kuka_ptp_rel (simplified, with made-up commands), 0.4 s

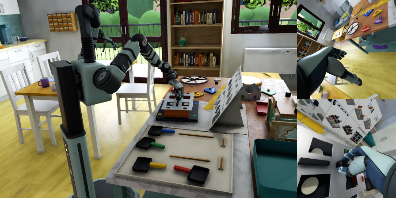R joints 132 -14 17 91 52 -34 68, 532 -196 956, 0 0 -100, 19 -98 0, 23, tips 14 19 105, 20 54 105, 5 55 105, -8 36 47. L joints 161 -7 -86 110 -78 -31 -15, 346 425 1200, 0 0 -100, -100 0 0, 81, tips 13 10 103, 18 -89 104, 3 -89 105, -11 -90 102. Torso joints 718. Base. Camera -368 -1379 1518, 46 81 -36, 86 -51 -5

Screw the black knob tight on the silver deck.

R: PTP_REL {A1 0.90, A2 0.52, A3 0.33, A4 1.90, A5 -1.25, A6 2.63, A7 -0.84}
R: GRIP(26.7)
R: SET_thumb({thumb_x 0.2, thumb_y -5.5, thumb_z 0.0})
R: SET_index({index_x 0.1, index_y 4.3, index_z 0.5})
R: SET_middle({middle_x 0.0, middle_y 3.7, middle_z 0.4})
L: PTP_REL {A1 -0.09, A2 0.15, A3 0.10, A4 -0.16, A5 0.04, A6 0.07, A7 0.06}
